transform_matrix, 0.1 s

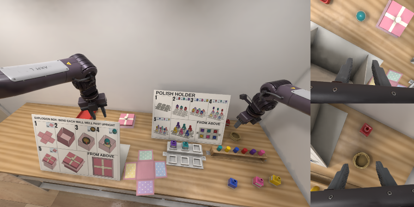R 517 -559 126, 18 -8 -98, 22 -97 12, 56. L 610 205 214, 0 0 -100, 17 -99 0, 40. Base. Camera 139 -14 698, 73 -10 -68, -14 -99 0
right matrix: 0.958 0.225 0.180 0.517 0.242 -0.967 -0.083 -0.559 0.156 0.123 -0.980 0.126; gripper: 0.056
left matrix: 0.985 0.171 0.002 0.610 0.171 -0.985 0.000 0.205 0.002 0.000 -1.000 0.214; gripper: 0.040
base: 0.000 0.000 0.000

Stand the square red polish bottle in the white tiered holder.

right matrix: 0.972 -0.109 0.209 0.554 -0.091 -0.991 -0.095 -0.594 0.218 0.073 -0.973 0.114
